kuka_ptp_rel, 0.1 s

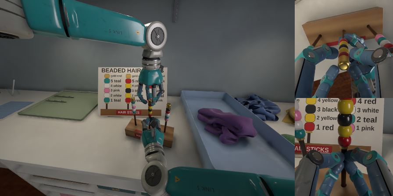R joints 30 5 -78 65 -66 -70 -112, 489 -11 98, 100 8 0, 5 -71 -70, 4, tips 0 -8 121, 10 0 122, 0 9 122, -9 0 122. L joints 81 11 -76 59 -97 82 -11, 499 -12 198, -1 0 -100, 27 -96 0, 25, tips 0 20 123, 19 0 123, 0 -19 123, -19 0 123. Torso joints 562. Base. Head 0 30. Camera 167 0 401, 87 0 -50, 0 -100 0

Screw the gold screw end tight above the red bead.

R: GRIP(0.0)
L: PTP_REL {A1 -0.24, A2 0.03, A3 0.37, A4 0.12, A5 -0.38, A6 0.11, A7 11.91}
L: GRIP(25.8)
